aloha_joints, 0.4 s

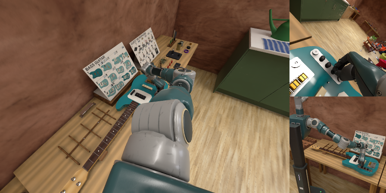R joints -32 62 21 63 53 -98 147, 117 -677 92, 1 0 -100, -100 1 -1, 0, tips 15 46 123, 25 50 125, 6 48 124, -9 40 64, -21 39 58. Torso joints 857. Base. Head -74 53. Camera 70 -79 770, 16 -58 -80, -96 -27 0
[-0.553, 1.080, 0.369, 1.102, 0.924, -1.714, 2.562, 0.00, 0.015, 0.046, 0.123, 0.025, 0.050, 0.125, 0.006, 0.048, 0.124, -0.009, 0.040, 0.064, -0.021, 0.039, 0.058, 0.857, 0.000, 0.000, 0.000, -1.299, 0.921]

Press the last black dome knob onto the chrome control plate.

[-0.465, 1.065, 0.286, 1.024, 0.903, -1.681, 2.533, 0.00, 0.016, 0.052, 0.120, 0.022, 0.045, 0.123, 0.006, 0.045, 0.122, -0.010, 0.040, 0.061, -0.021, 0.040, 0.055, 0.856, 0.000, 0.000, 0.000, -1.299, 0.921]
